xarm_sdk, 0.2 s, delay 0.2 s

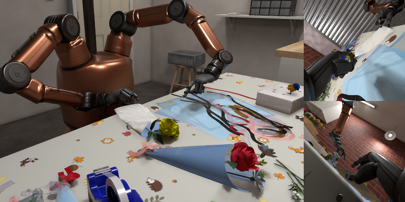R 364 -74 782, 80 41 -43, 38 20 90, 12, tips 12 22 104, 13 56 105, 5 37 62, -8 34 55. L 556 62 810, 0 -42 -91, 1 91 -42, 0, tips 27 -65 80, 24 -92 102, 4 -34 54, -9 -32 49. Camera 1054 -745 1148, -62 70 -35, 74 67 1
right.set_servo_cartesian([363.9, -74.3, 781.5, 115.6, 0.0, 117.1])
right.set_gripper_position(123)
right.move_thumb(12.4, 22.4, 104.3)
right.move_index(12.8, 56.5, 105.4)
right.move_middle(5.5, 36.9, 62.0)
right.move_ring(-8.2, 33.6, 55.2)
left.set_servo_cartesian([555.7, 61.7, 810.3, -155.4, 0.1, 179.6])
left.set_gripper_position(0)
left.move_thumb(27.5, -65.3, 79.6)
left.move_index(24.2, -92.1, 101.7)
left.move_middle(4.2, -33.7, 54.2)
left.move_ring(-8.6, -31.6, 49.0)

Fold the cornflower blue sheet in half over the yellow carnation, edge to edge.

right.set_servo_cartesian([369.8, -52.9, 782.6, 115.6, 0.0, 117.1])
right.set_gripper_position(127)
right.move_thumb(12.5, 22.2, 104.3)
right.move_index(12.4, 57.1, 105.4)
right.move_middle(5.5, 36.5, 61.4)
right.move_ring(-8.2, 33.6, 55.3)
left.set_servo_cartesian([555.8, 61.7, 810.5, -155.4, 0.1, 179.6])
left.move_thumb(27.3, -65.4, 80.0)
left.move_index(24.3, -91.5, 102.0)
left.move_middle(4.2, -33.7, 54.1)
left.move_ring(-8.6, -31.7, 49.7)
